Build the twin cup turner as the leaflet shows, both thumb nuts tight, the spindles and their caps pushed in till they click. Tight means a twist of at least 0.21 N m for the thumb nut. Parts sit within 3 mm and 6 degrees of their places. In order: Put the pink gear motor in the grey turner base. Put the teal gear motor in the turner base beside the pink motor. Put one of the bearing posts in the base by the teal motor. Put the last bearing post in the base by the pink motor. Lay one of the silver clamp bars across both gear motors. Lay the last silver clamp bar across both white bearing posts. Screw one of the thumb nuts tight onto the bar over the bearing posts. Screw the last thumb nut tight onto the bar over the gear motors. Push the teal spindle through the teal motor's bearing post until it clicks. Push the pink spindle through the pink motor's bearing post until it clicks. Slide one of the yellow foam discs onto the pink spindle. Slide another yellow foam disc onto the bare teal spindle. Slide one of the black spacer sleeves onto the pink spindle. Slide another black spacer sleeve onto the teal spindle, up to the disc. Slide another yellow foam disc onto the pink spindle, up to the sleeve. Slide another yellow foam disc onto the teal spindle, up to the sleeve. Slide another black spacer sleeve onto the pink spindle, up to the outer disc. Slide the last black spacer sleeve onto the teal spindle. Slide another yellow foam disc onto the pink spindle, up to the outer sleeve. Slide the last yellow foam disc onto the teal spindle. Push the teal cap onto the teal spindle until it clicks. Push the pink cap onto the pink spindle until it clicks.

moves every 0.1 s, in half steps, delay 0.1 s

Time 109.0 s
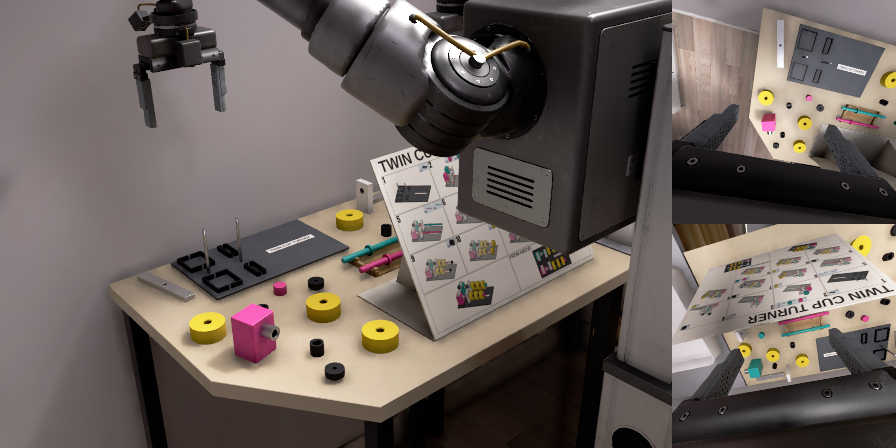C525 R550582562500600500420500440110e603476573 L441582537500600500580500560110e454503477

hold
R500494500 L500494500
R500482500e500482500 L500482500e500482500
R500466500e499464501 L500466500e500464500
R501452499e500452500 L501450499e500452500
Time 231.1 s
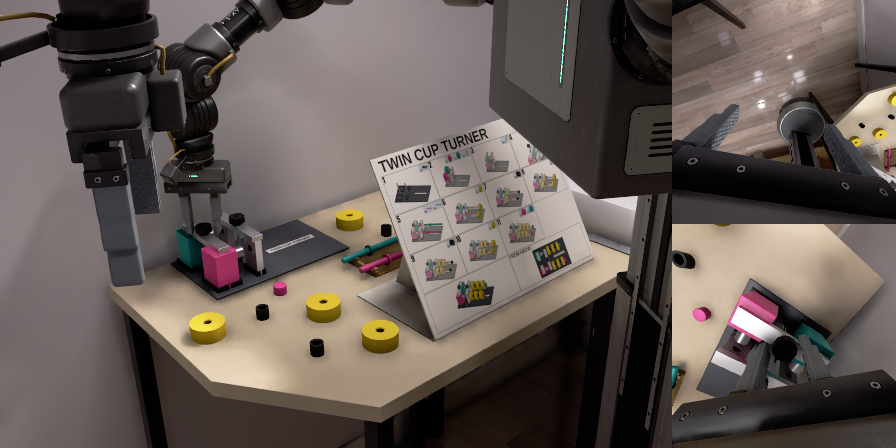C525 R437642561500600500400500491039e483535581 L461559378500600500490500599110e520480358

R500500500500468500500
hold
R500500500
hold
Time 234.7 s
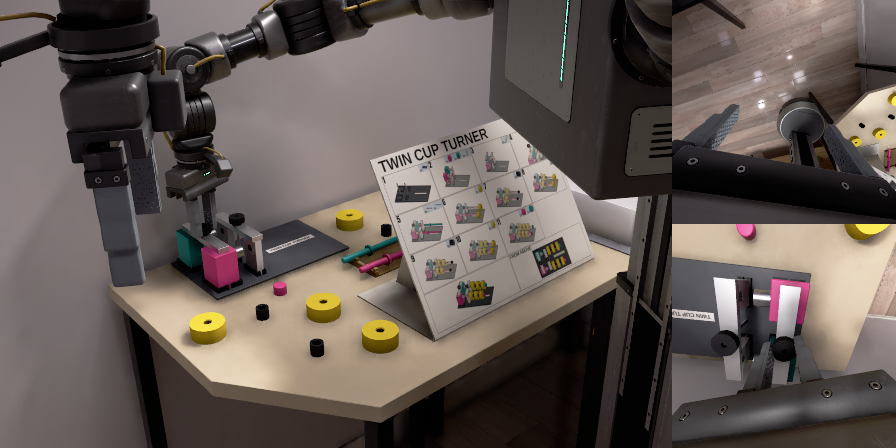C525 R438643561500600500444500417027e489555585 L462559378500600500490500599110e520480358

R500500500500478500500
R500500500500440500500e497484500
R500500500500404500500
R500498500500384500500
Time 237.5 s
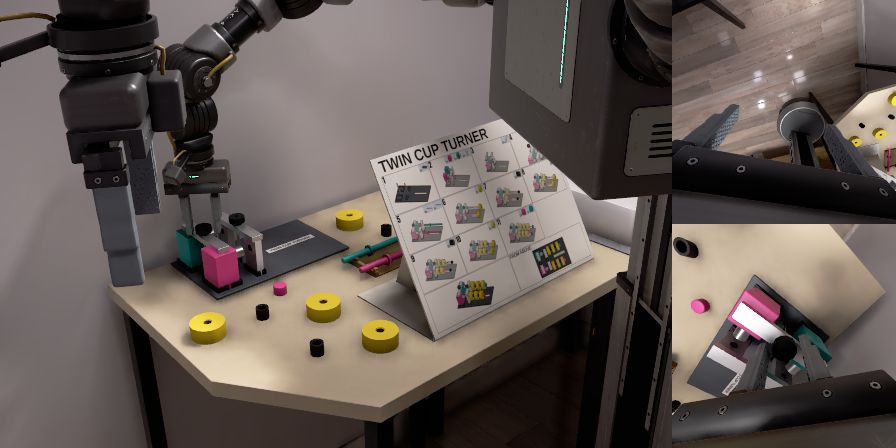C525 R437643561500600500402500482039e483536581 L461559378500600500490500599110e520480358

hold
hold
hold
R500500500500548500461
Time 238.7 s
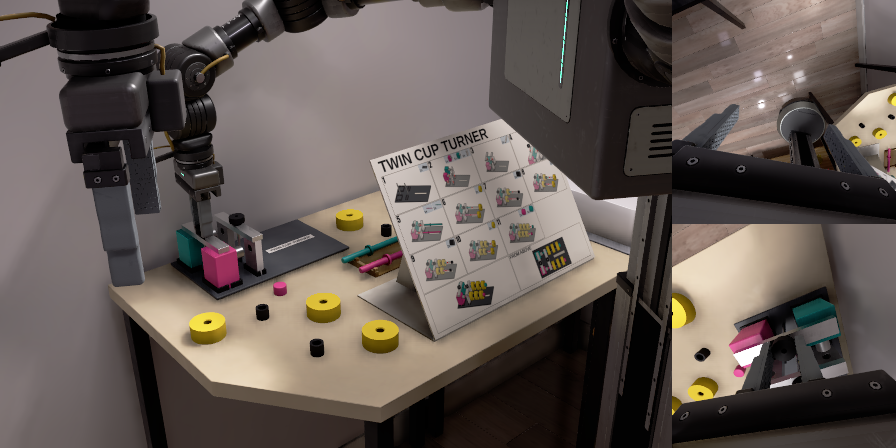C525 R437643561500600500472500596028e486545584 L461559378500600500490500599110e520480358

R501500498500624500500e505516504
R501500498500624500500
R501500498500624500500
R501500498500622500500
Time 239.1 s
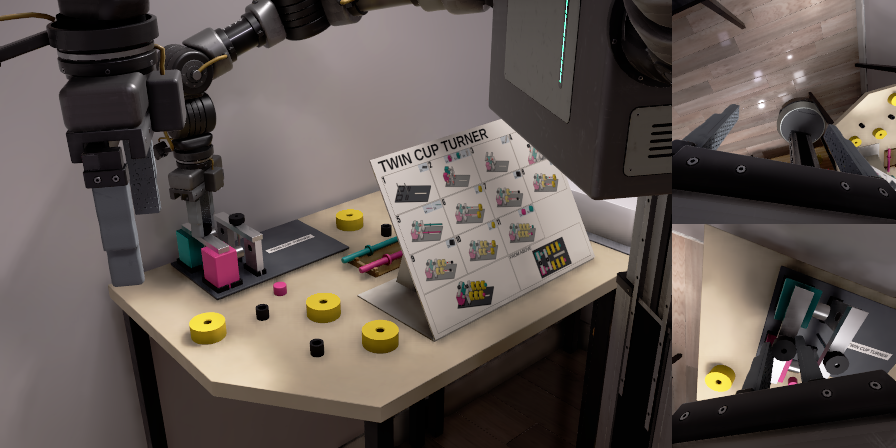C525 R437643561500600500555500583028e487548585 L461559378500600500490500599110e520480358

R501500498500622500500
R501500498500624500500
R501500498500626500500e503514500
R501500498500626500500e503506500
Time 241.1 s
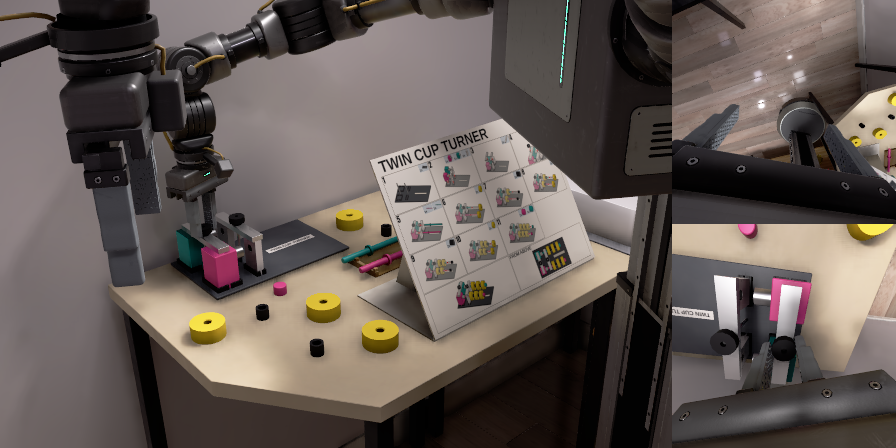C525 R437643561500600500450500414034e489554585 L461559378500600500490500599110e520480358

R500500500500404500500
R500498500500382500500
R500500500500378500500
R500498500500376500500e493474499
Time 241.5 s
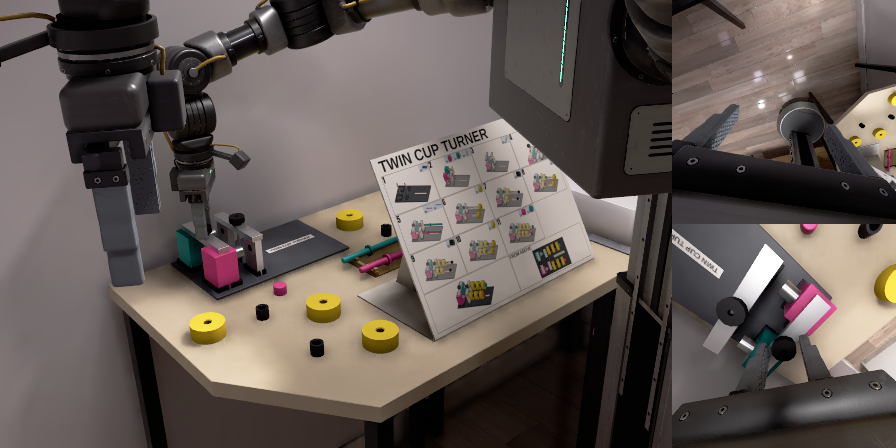C525 R437643561500600500521500402038e488551585 L461559378500600500490500599110e520480358

R500500500500376500500
R500498500500378500500
R501498498500378500500
R501500498500378500500
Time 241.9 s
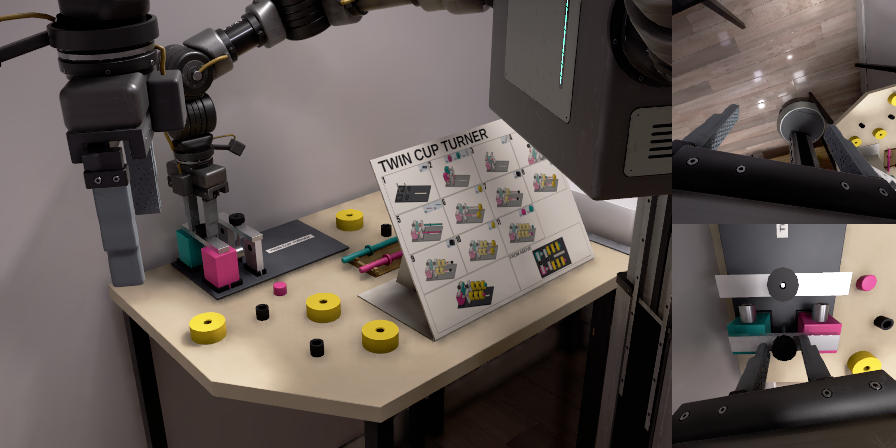C525 R437643561500600500587500451038e486546585 L461559378500600500490500599110e520480358

R500500500500376500500e495474493
R500500500500378500500
R500498500500378500500
R502500501500378500500
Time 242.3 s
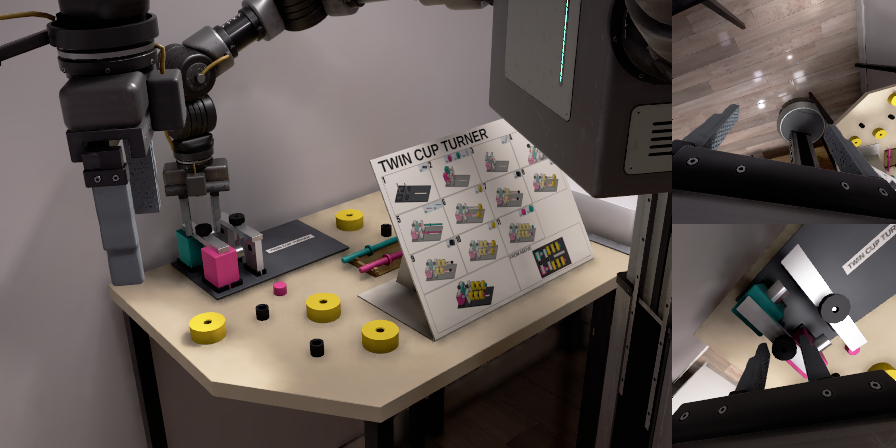C525 R438643561500600500594500534038e485542583 L461559378500600500490500599110e520480358

R500498500500378500500e493470489
R500500500500378500500
R500500500500378500500e498484493
R502500501499378502500e502496504
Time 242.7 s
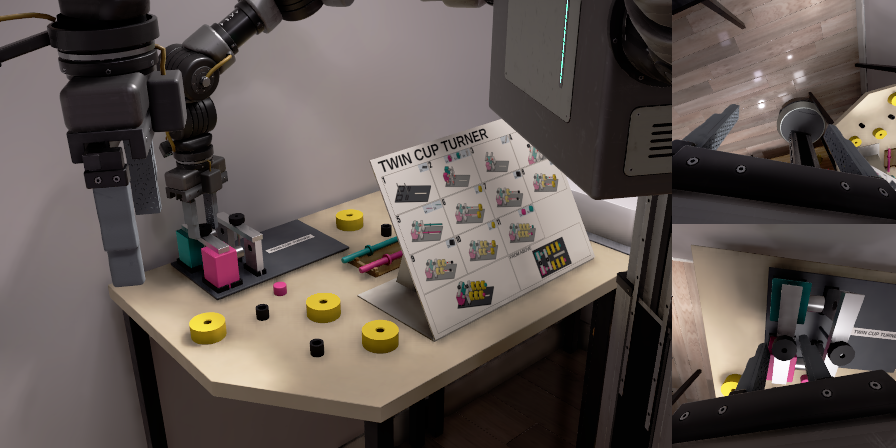C525 R437643561500600500536500593038e483537581 L461559378500600500490500599110e520480358

R502500501499376502500e501502506
R500498500500376500500e500502500
R500500500500378500500
R500500500500378500500e500494497
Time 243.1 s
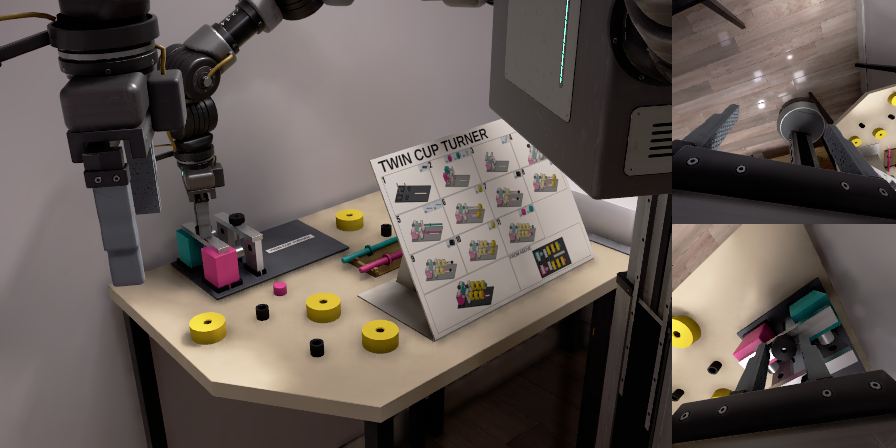C525 R437643561500600500453500588038e483537581 L461559378500600500490500599110e520480358

R500500500500378500500e500502500
R498498499500378500500e503506502
R500498500500378500500
R502500501500378500500e502500501
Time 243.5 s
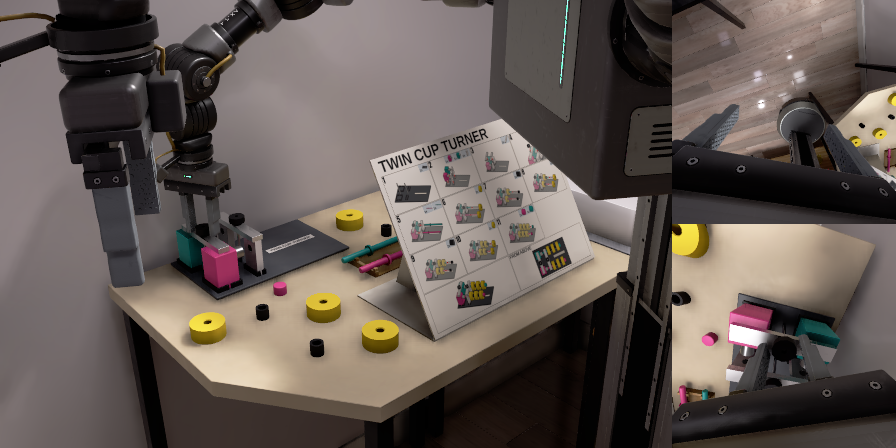C525 R437643561500600500403500523038e483537581 L461559378500600500490500599110e520481358

R500498500500384500500
R502502501500426500500
R500500500500468500500
hold
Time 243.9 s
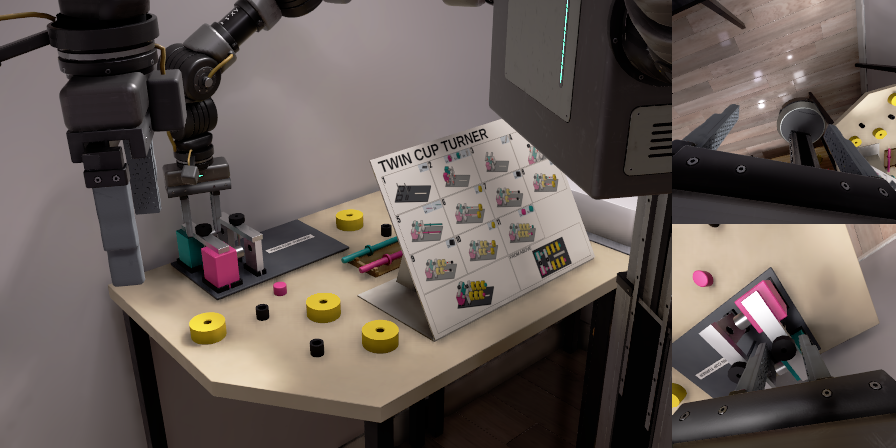C525 R437643561500600500405500469038e483536581 L461559378500600500490500599110e520480358

hold
hold
R500500500500548500461
R500500500500596500500
R500500500500622500500
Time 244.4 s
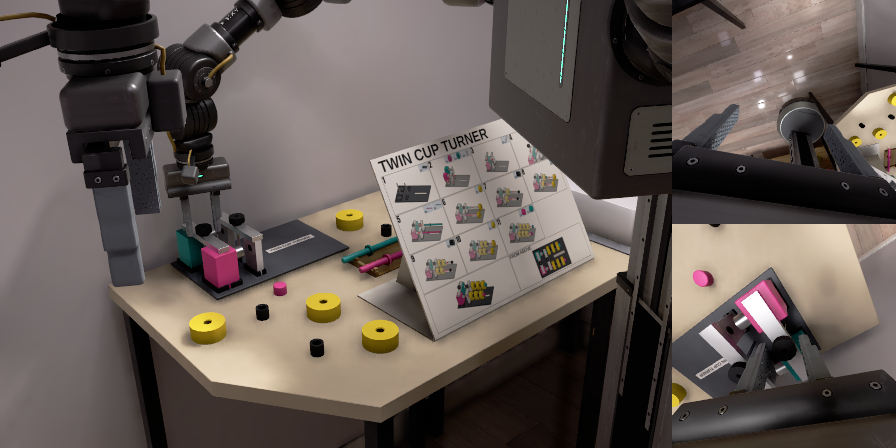C525 R437643561500600500401500489038e484538582 L461559378500600500490500599110e520480358

R500500500500624500500
R500500500500624500500
R500500500500624500500
R500500500500624500500
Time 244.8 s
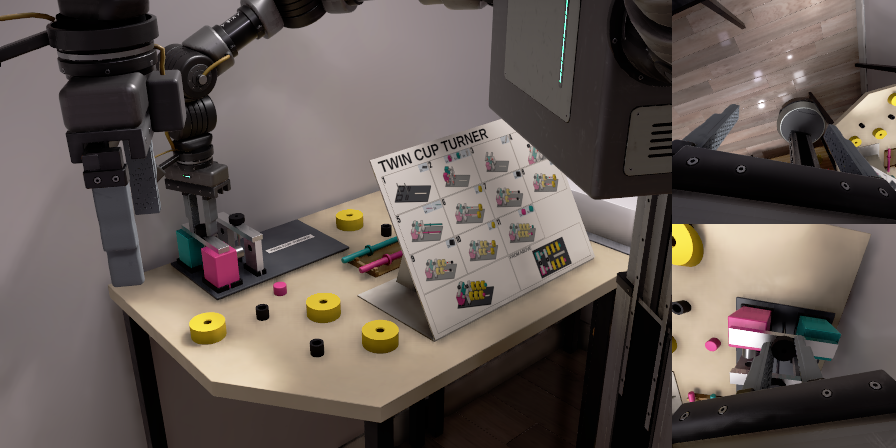C525 R437643561500600500426500568028e485543583 L461559378500600500490500599110e520480358

R500500500500626500500
R500500500500624500500
R501500498500624500500e505516504
R501500498500624500500
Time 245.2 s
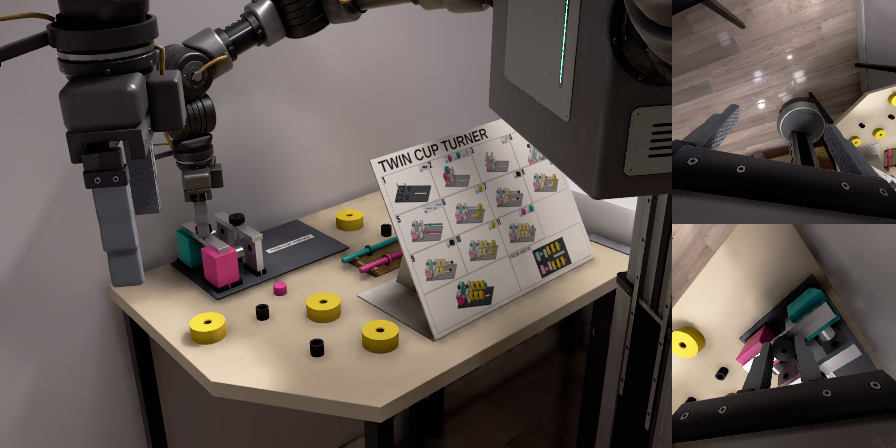C525 R437643561500600500505500600028e487547585 L461559378500600500490500599110e520480358

R501500498500624500500
R501500498500624500500
R501500498500624500500
R501500498500626500500
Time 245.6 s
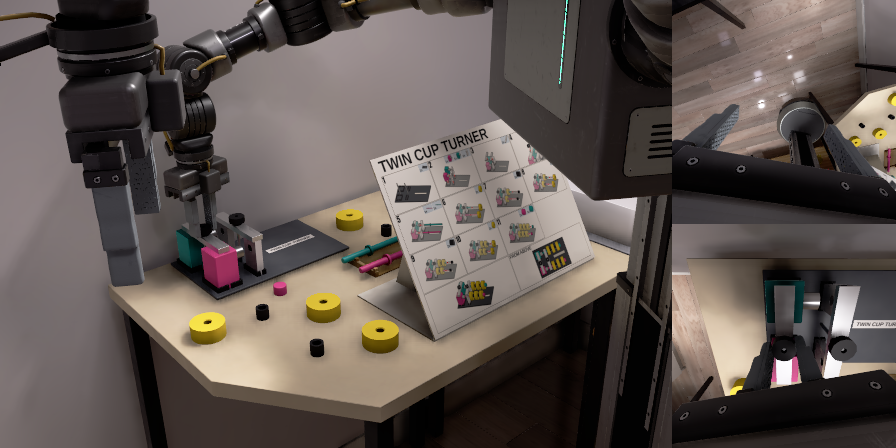C525 R437643561500600500579500561028e488552585 L461559378500600500490500599110e520481358

R501500498500624500500e503506500
R501500498500624500500
R501500498500624500500e498496499
R501500498500626500500e497494500
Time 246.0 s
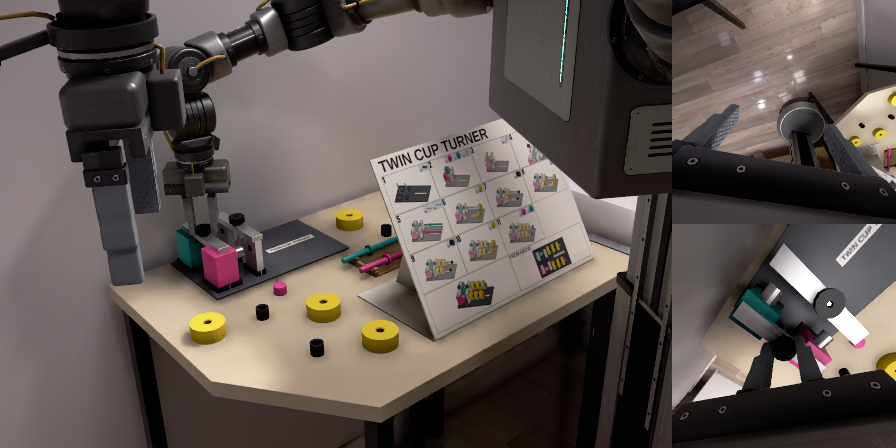C525 R437643561500600500598500479028e488553585 L461559378500600500490500599110e520480358

R501500498500624500500
R500500500500624500500e498500499
R500500500500624500500
R502498501500626500500e500496500
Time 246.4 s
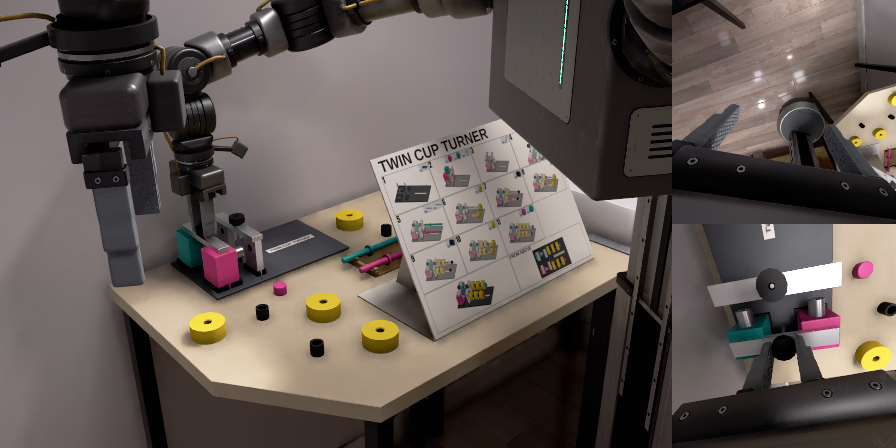C525 R437643561500600500548500412027e488553585 L461559378500600500490500599110e520480358

R503498500500626500500
R501498498500624500500e503508500
R501498498500618500500
R501498498500578500500
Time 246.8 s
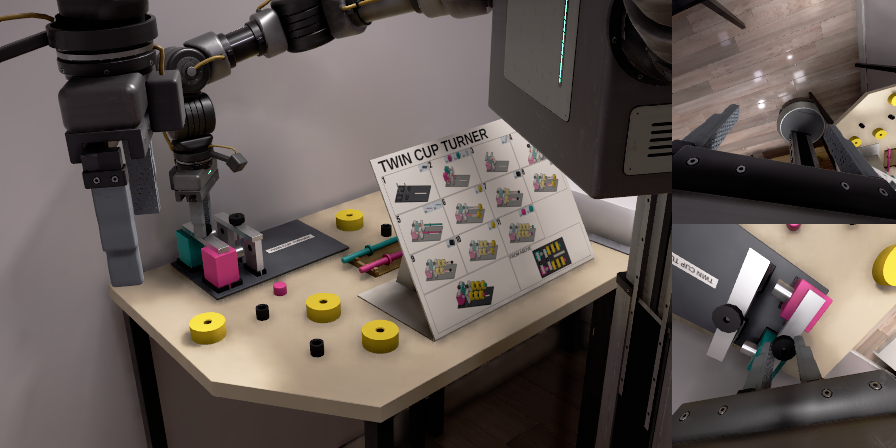C525 R437643561500600500466500406027e488554585 L461559378500600500490500599110e520480358

R501498498499536502500
hold
hold
R500498500500504500513
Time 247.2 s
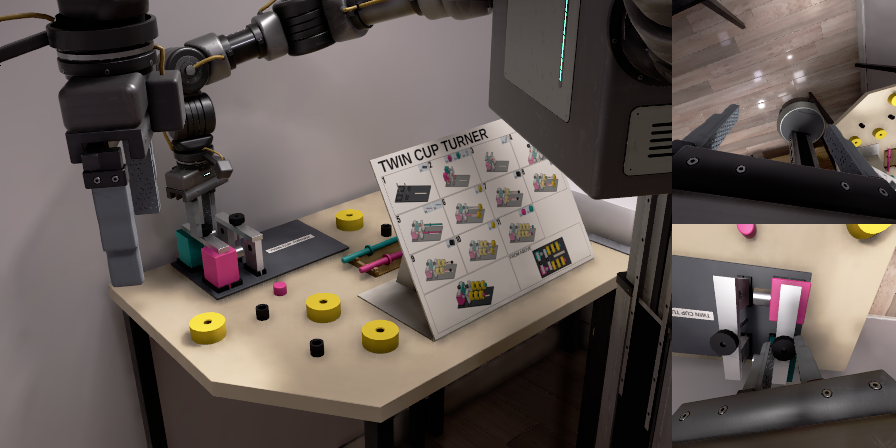C525 R437643561500600500445500417027e489555585 L461559378500600500490500599110e520480358

hold
hold
hold
R500500500
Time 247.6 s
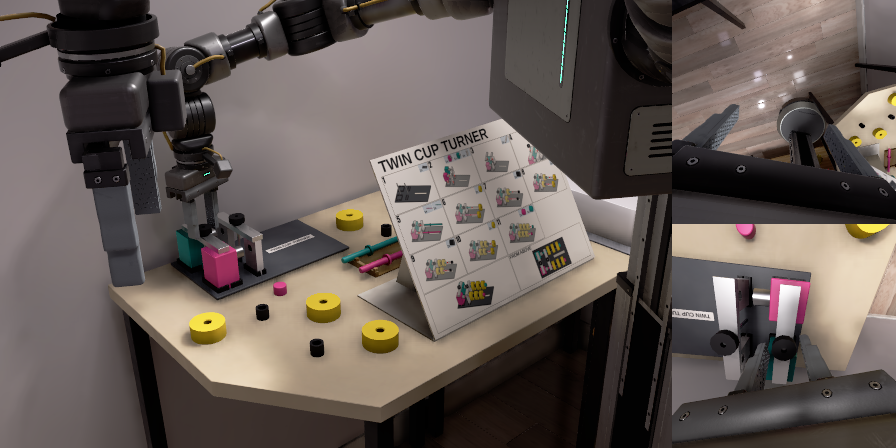C525 R437643561500600500444500417040e489555585 L461559378500600500490500599110e520480358

hold
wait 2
R506482499500498500500
R516464500500492500500e507472523
R546458506500478500500e519450550
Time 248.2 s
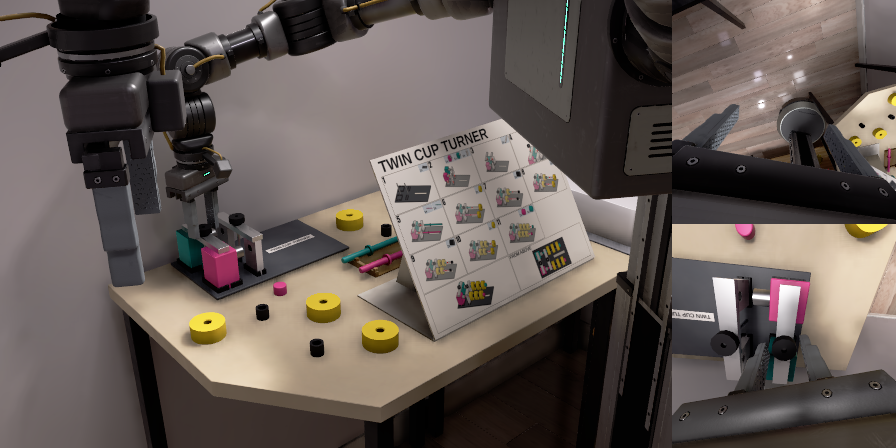C525 R438641561500600500444500417040e489553587 L461559378500600500490500599110e520480358

R581468510500464500500e534440570
R614488516498454499500e551456581
R628504519498446499500
R632520522500444497500
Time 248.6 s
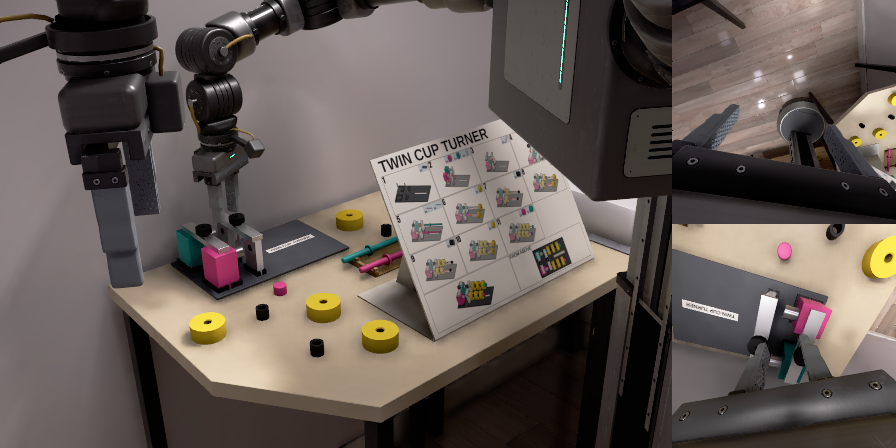C525 R455636563500600500467500406040e499544602 L461559378500600500490500599110e520481358

R630526523500442497500
R628532524500442497500
R626534525500442500500e571508553
R626536525500442500500
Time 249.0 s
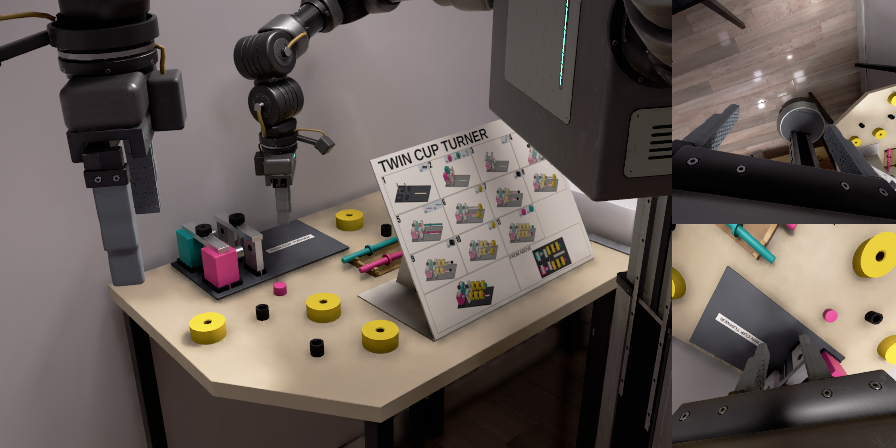C525 R481641567500600500507500400040e513547614 L461559378500600500490500599110e520481358

R623540525498444499500
R621546527498444499500
R613550525500446500500
R586546519500458500500
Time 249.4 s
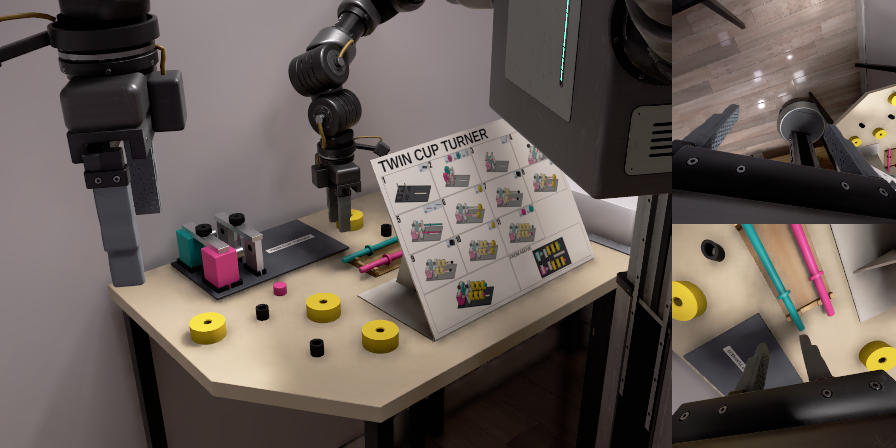C525 R505650573500600500545500411040e527549622 L462559378500600500490500599110e520480358

R557540514500472500500
R527524508500486500500
hold
hold
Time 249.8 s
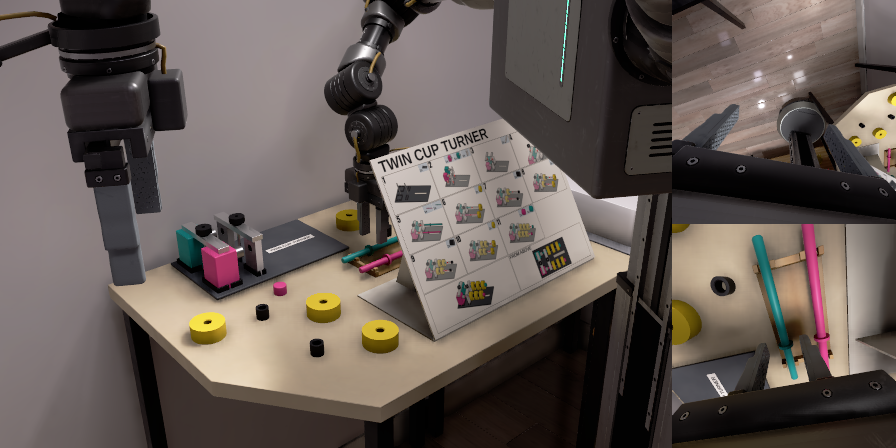C525 R516657575500600500560501420040e531551623 L462559378500600500490500599110e520480358

hold
hold
R500510500500500500494
R500520500
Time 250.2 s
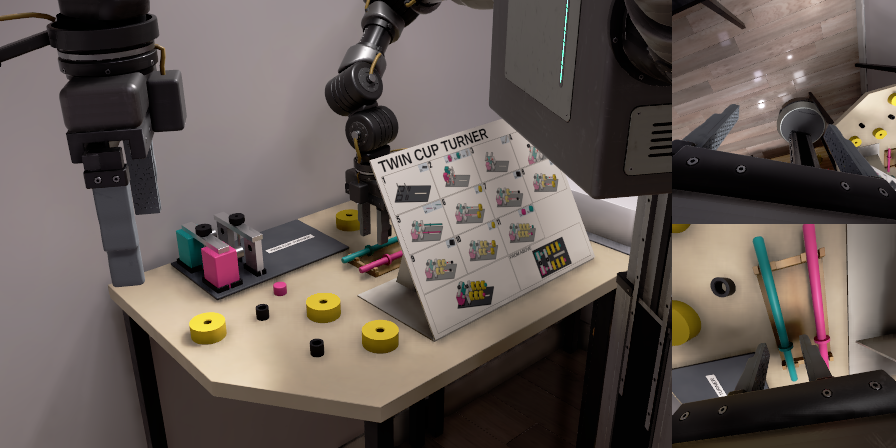C525 R515657575500600500560500420040e531551623 L462559378500600500490500599110e520480358

R500528500
R500528500
R499524502
R500518500
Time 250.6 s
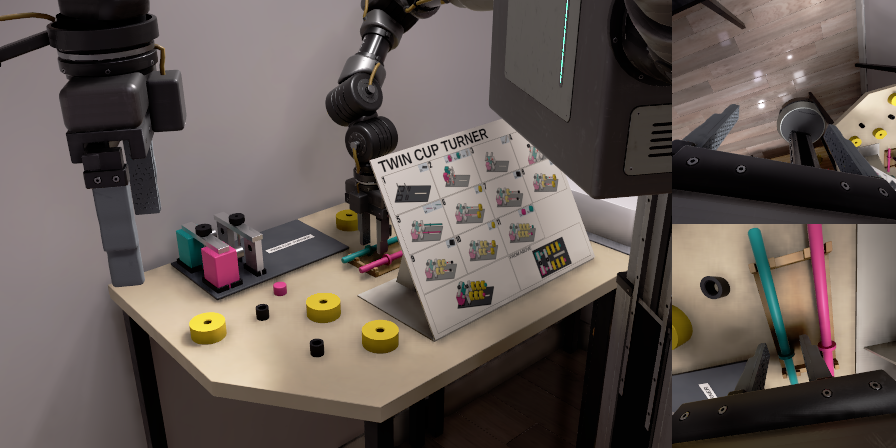C525 R515663575500600501560500420037e530554622 L461559378500600500490500599110e520480358

R500510500
R501504498
hold
hold
hold
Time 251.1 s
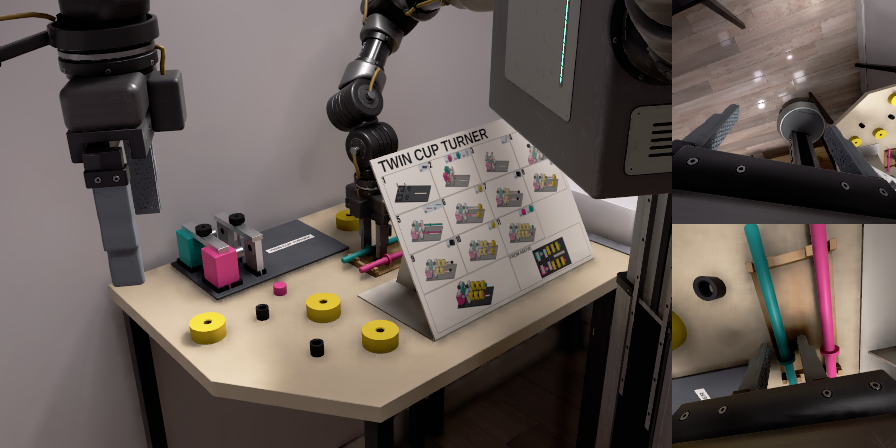C525 R515664575500600500560500420034e530555622 L461559378500600500490500599110e520480358

hold
hold
R500500500500500500466
hold
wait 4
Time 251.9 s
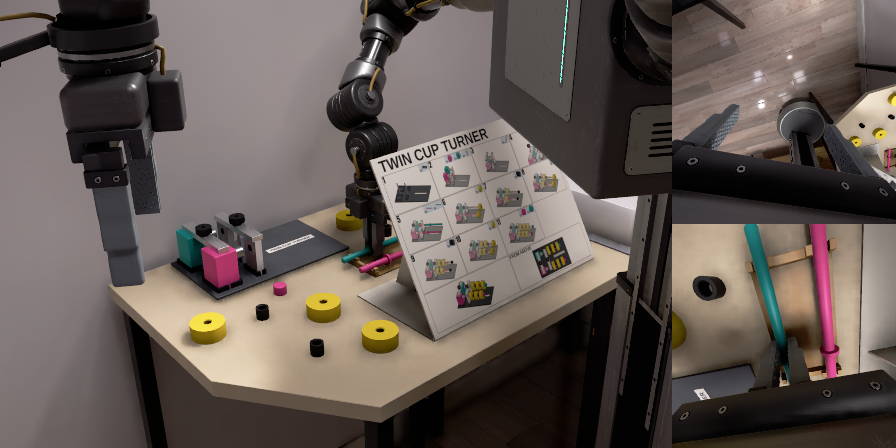C525 R515664575500600500560500420010e530555622 L461559378500600500490500599110e520480358

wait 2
R496486502
R485472506
R458462518503500502500
R433466531506500505500
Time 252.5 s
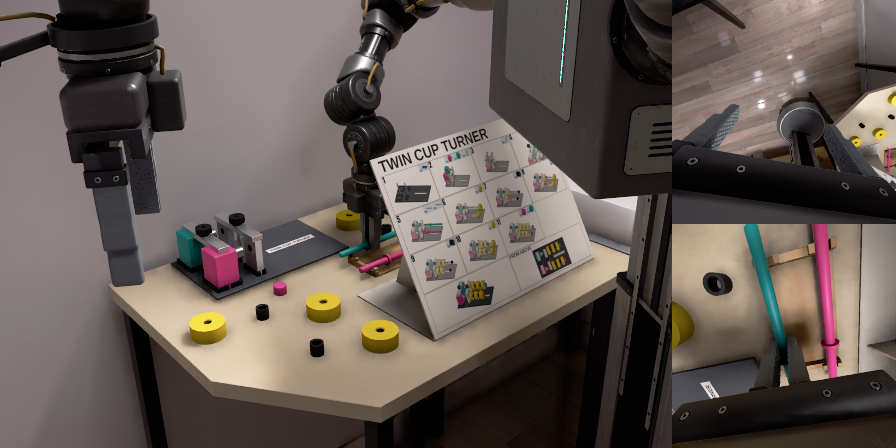C525 R512660577499600501560501420010e530552623 L462559378500600500490500599110e520480358

R405472543509502507500
R395480550512502507500
R389484550512500507500e465492486
R389486550511498509500e459488481
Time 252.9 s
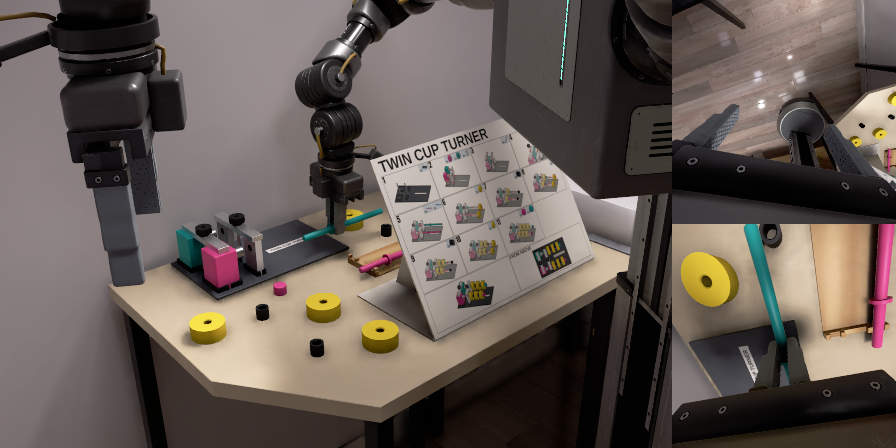C525 R492655586495600508560509420010e525550621 L461559378500600500490500599110e520480358

R391486549511500509500e460494479
R392486547511500509500e459500475
R402492535509500507500e460506474
R417498521508500506500e459508471
